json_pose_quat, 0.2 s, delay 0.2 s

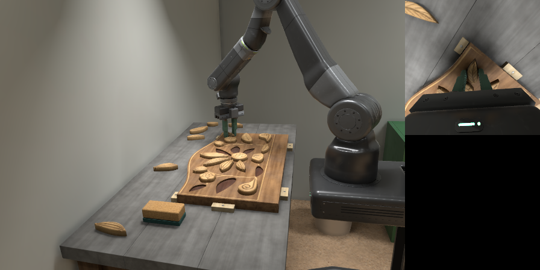R 479 -260 840, 0 0 -100, -73 -68 0, 28. Base. Camera 213 954 1259, 29 -90 -32, -96 -28 -7
{"arm": {"position": [0.479, -0.260, 0.840], "rotation": [0.001, -0.917, 0.399, -0.001], "gripper": 0.028}, "base": [0.000, 0.000, 0.000]}

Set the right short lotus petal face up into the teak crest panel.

{"arm": {"position": [0.479, -0.268, 0.855], "rotation": [0.001, -0.921, 0.389, 0.000]}}
